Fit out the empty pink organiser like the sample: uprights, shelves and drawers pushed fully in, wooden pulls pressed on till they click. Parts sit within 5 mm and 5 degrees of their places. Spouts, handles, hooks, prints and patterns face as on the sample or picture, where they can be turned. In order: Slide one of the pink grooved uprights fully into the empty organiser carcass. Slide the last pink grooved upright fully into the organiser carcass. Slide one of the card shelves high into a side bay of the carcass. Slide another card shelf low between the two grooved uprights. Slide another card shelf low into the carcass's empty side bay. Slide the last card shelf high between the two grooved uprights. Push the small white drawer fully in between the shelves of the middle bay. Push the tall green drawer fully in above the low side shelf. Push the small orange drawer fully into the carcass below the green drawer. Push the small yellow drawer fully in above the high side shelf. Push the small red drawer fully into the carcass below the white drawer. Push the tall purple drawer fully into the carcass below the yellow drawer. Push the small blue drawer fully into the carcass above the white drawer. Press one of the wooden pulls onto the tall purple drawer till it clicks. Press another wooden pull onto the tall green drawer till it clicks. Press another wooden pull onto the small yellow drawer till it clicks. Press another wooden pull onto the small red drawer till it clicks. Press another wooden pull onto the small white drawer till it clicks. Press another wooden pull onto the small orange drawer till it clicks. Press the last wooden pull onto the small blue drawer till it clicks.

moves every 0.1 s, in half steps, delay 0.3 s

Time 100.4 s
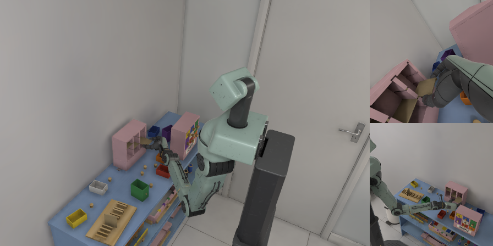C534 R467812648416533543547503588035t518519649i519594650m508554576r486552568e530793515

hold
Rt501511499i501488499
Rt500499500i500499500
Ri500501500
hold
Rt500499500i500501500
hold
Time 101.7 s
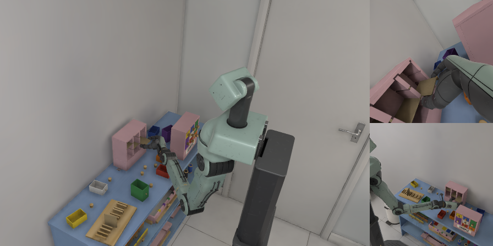C534 R465813649416533543546503589046t519511649i520602650m508552584r486549574e530792516

Ri500499500
Rm500500501
Rr500500501
hold
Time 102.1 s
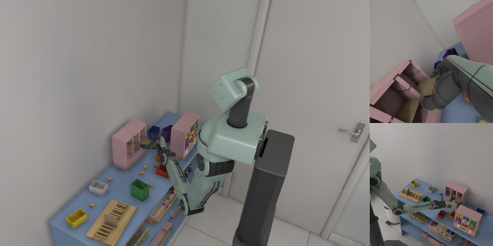C534 R465813649416533543546503589047t519511649i520601650m508552589r486549579e530792516

R502500498
R509500495
R520500491
R531498484
R530498476502498500500
R517500464502494500500
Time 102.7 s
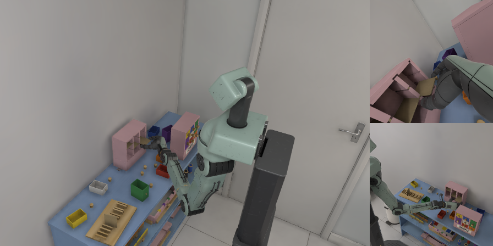C534 R468813647416533543546503589047t519511649i520601650m508552589r486549580e531793514

R504500458500492500500
R492500458500490500500
R483500467500490500500
R476500484
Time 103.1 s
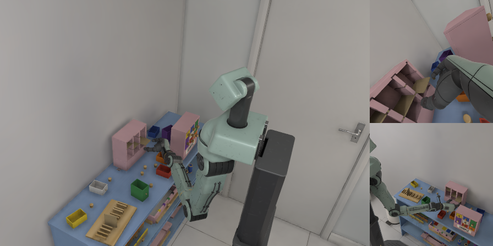C534 R472812640415533540543502590047t519511649i520601650m508552589r486549580e534795507

R478500497500496502500
R486500502
R492500501
R494500501
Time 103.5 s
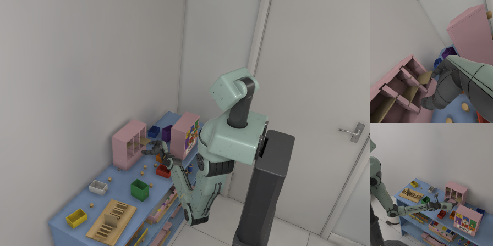C534 R467812636413533536539502592047t519511649i519602650m508552589r486549580e534796505

hold
Ri501498500
hold
R492500503
R483500506
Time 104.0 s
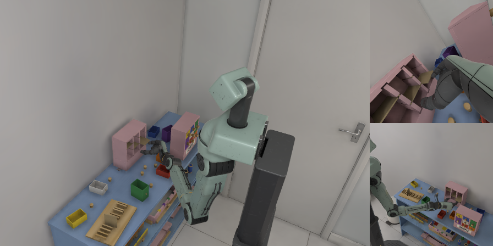C534 R467812636413533536539502592047t519511649i519602650m508552589r486549580e534796505

R476500511i501498500
R472500514
R470500514i501497500
R468500514
R472500510i501497501
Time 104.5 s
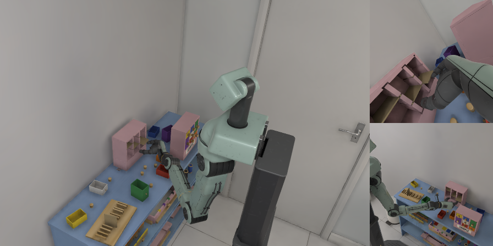C534 R464812637413532536539502592047t519511649i519602650m508552589r486549580e532795508

R481500507
R487500504i501496501
hold
Ri501497500
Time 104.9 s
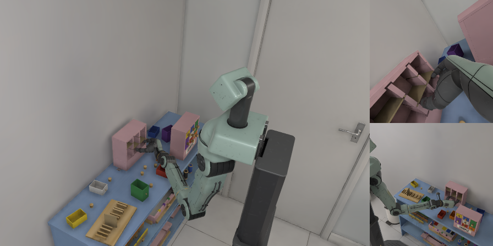C534 R459812640413533536539502592047t519511649i519602650m508552589r486549580e530794511

hold
hold
R496500497t500499500i501499500
R505500495
R520500489i501500500
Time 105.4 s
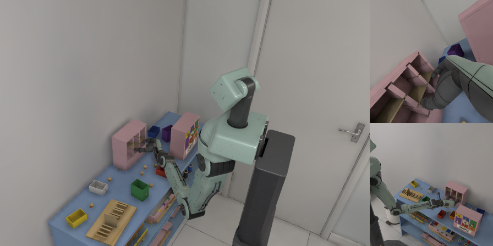C534 R459812640413533537540502592046t519511649i519601650m508552589r486549580e530794511

R533498479500498498500i500502500
R528496458503494490500
R515492441509488483500i499502500
R498490431511482477500
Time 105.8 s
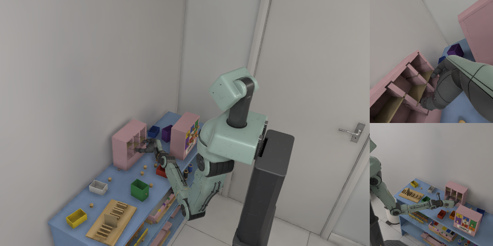C534 R462813638413533536538502592047t519510649i520600650m508552589r486549580e532795508

R486490427512480473500
R480490428512480473500
R478490430512478473500
R478490430512478473500
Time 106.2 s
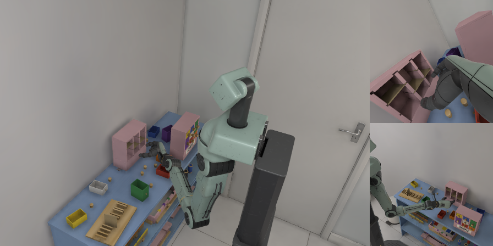C534 R464811625415543530529492595048t519510649i519602650m508552589r486549580e536797497

R476490432512478473500
R476490432512478473500
R476490432510476473500
R478492432510476475500
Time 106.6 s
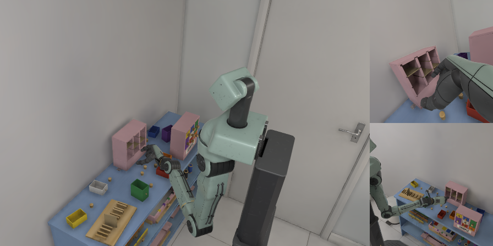C534 R460810609422558522511478597048t519510649i519603650m508552589r486549580e539798489

R478492432512478475500
R478492432512478475500
R476494432512476475500
R476494432512476475500
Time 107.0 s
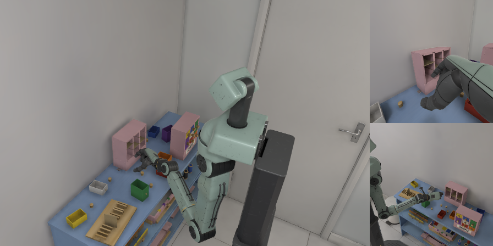C534 R455809593432572515489470595048t519510649i519603650m508552589r486549580e542798483

R478494432512476473500
R479496434512476473500
R479496434512476475500
R478496432509476477500
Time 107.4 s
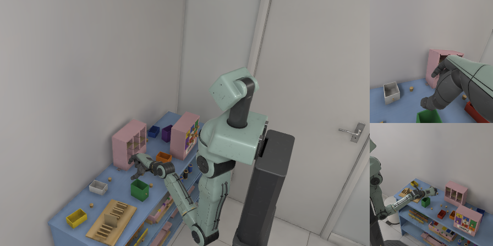C534 R451807578445583512467465588048t519510649i519603650m508552589r486549580e544798480

R478496432510476475500
R479498432512476475500
R479498432511476477500
R479498432511476477500
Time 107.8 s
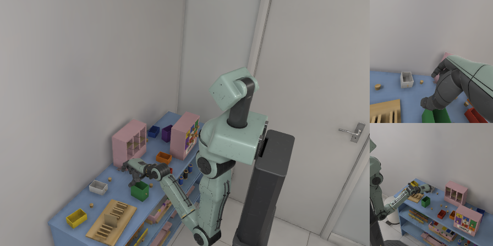C534 R446807563460591512446467577048t519510649i519603650m508552589r486549580e545798480

R479498432512476475500
R480498430512476475500
R480500430512476475500
R482500431512476475500
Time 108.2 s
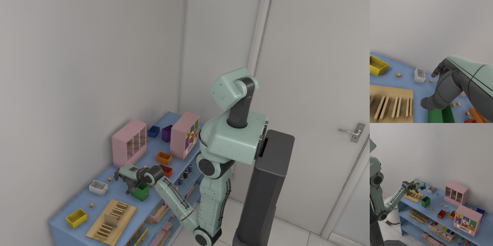C534 R443807548476596515427471562048t519510649i519603650m508552589r486549580e545798481

R482500431509476477500
R480502430509476477500
R482504431512476475500
R483508433512478475500
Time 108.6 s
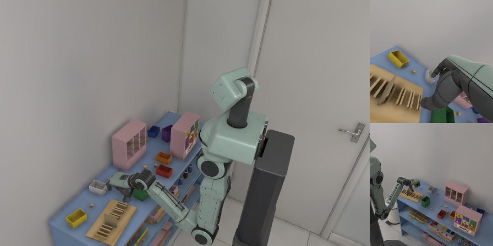C534 R439807533491597522413481546048t519510649i519603650m508552589r486549580e542798483

R485510439509480479500
R488510454506484485500
R492510471503490490500
R496508487501496496500
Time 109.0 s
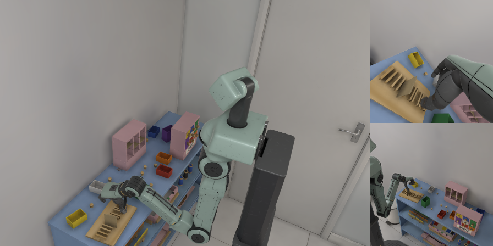C534 R436808518504595530404495529048t519510649i519603650m508552589r486549580e535798484

hold
R500500500
hold
hold
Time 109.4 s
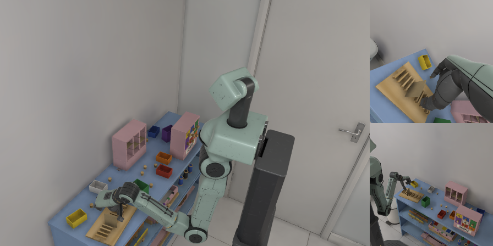C534 R434810513508594534403500523048t519510649i519603650m508552589r486549580e534798484

R500508500
R500518500500498500500
R502528502
R502536502
R500536500
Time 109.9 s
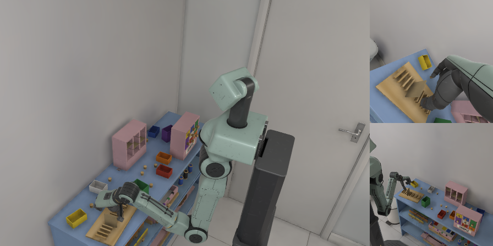C534 R434811513508594533403500522048t519510649i519603650m508552589r486549580e535798484

R500530500
R500522500
R500512500
R500504500
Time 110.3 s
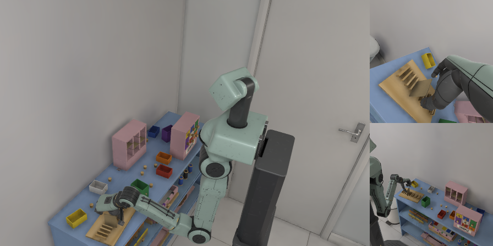C534 R434818513508594533402500522048t519510649i519603650m508552589r486549580e539798484

hold
hold
Rt500504500i500497500
Rt500507500i500494500
